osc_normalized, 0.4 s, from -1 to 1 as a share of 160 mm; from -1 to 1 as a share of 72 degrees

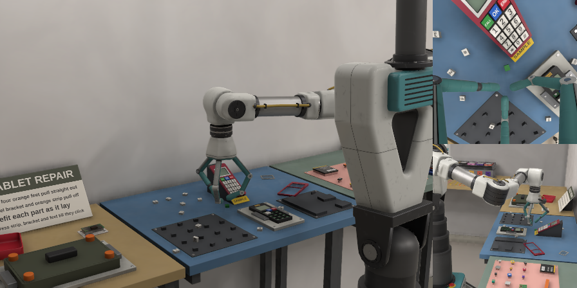R 562 -24 9, -1 0 -100, -99 -16 1, 22, tips 0 -17 167, 15 9 167, -15 8 168. Base. Camera -651 942 608, 76 -59 -26, -62 -79 -1

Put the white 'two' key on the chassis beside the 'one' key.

[0.454, 0.218, -0.058, -0.001, 0.003, -0.386, 0.75, 0.000, 0.000, 0.000, 0.000, 0.000, 0.000, 0.000, 0.000, 0.000, 0.000, 0.000, 0.000]
